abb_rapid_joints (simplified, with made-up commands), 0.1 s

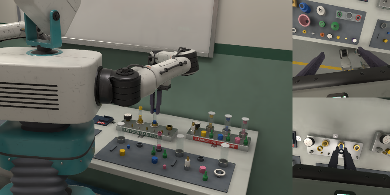R joints 96 39 -107 67 -80 80 -135, 576 -305 865, 0 0 -100, -30 -95 0, 17. L joints 104 40 -83 117 -73 99 -101, 366 141 1008, 0 0 -100, 0 -100 0, 128. Torso joints 324. Base. Camera -821 -373 1435, 94 8 -34, 9 -100 3
T_ROB_R: MoveAbsJ [96.5,38.8,-106.9,67.2,-80.4,80.2,-135.4], v10, fine, tool0;
T_ROB_R: g_MoveTo 16.8;
T_ROB_L: MoveAbsJ [104.2,40.5,-82.8,117.3,-72.7,99.3,-101.1], v10, fine, tool0;
T_ROB_L: g_MoveTo 128.0;
Set_torso [324.1];
Set_base [0.0,0.0,0.0];

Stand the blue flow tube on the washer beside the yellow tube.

T_ROB_R: MoveAbsJ [96.0,38.7,-107.0,67.0,-80.5,79.9,-135.5], v40, fine, tool0;
T_ROB_R: g_MoveTo 11.9;
T_ROB_L: MoveAbsJ [104.2,40.4,-82.9,117.2,-72.7,99.3,-101.2], v10, fine, tool0;
Set_base [-0.1,0.0,0.0];
